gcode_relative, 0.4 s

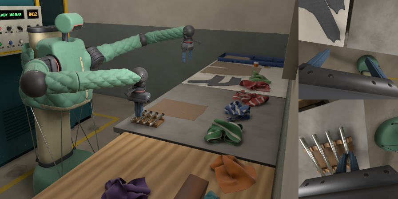R 728 -154 834, 0 -1 -100, -100 -6 0, 12. L 652 646 996, 0 0 -100, 0 -100 0, 110. Base. Camera 1478 -1346 1393, -47 82 -32, 86 51 2

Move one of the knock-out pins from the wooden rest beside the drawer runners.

T1 G91 G1 X-0.1 Y0.1 Z9.2 A0.0 B0.0 C0.0 S7.5
